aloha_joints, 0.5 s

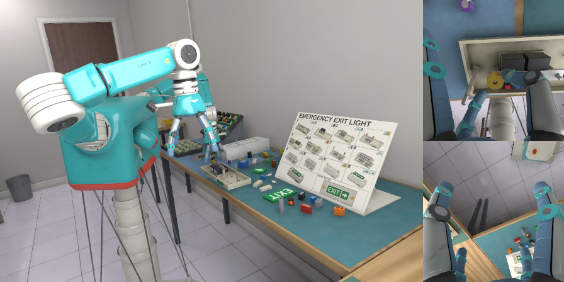R joints 96 95 -69 111 114 -101 -10, 383 -394 311, 0 1 -100, 64 77 1, 126, tips 0 -73 123, 72 0 123, 0 72 123, -72 0 123. L joints 112 60 -124 126 -87 49 60, 364 235 72, 0 1 -100, 95 -31 0, 33, tips 0 23 123, 92 0 112, 0 -23 124, -95 0 109. Torso joints 377. Base. Camera 501 -1068 486, -10 96 -25, 99 8 -11
[1.949, 1.054, -2.167, 2.208, -1.525, 0.848, 1.048, 0.27, 0.000, 0.023, 0.123, 0.092, 0.000, 0.112, 0.000, -0.023, 0.124, -0.095, 0.000, 0.109, 1.676, 1.653, -1.210, 1.931, 1.987, -1.759, -0.183, 1.00, 0.000, -0.073, 0.123, 0.072, 0.000, 0.123, 0.000, 0.072, 0.123, -0.072, 0.000, 0.123, 0.377, 0.000, 0.000, 0.000]

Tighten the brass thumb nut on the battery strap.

[1.947, 1.046, -2.162, 2.205, -1.524, 0.849, 1.072, 0.28, 0.000, 0.024, 0.123, 0.096, 0.000, 0.109, 0.000, -0.024, 0.124, -0.097, 0.000, 0.109, 1.676, 1.653, -1.210, 1.931, 1.987, -1.759, -0.183, 1.00, 0.000, -0.073, 0.123, 0.072, 0.000, 0.123, 0.000, 0.072, 0.123, -0.072, 0.000, 0.123, 0.377, 0.000, 0.000, 0.000]
